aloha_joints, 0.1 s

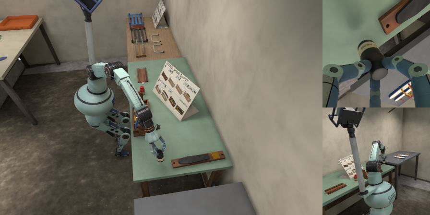R joints 62 50 58 14 36 -8, 359 -685 138, 26 -45 -86, 44 -74 52, 24, tips 0 -17 145, 19 8 146, -19 9 146. Torso joints 226. Base. Camera 294 -1267 1139, 10 68 -73, 99 -15 -1
[1.075, 0.874, 1.015, 0.236, 0.636, -0.142, 0.17, 0.000, -0.017, 0.145, 0.019, 0.008, 0.146, -0.019, 0.009, 0.146, 0.226, 0.000, 0.000, 0.000]

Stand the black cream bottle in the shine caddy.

[1.076, 0.873, 1.016, 0.237, 0.635, -0.143, 0.06, 0.000, -0.002, 0.137, -0.008, -0.003, 0.130, 0.009, -0.003, 0.129, 0.226, -0.001, -0.008, 0.006]
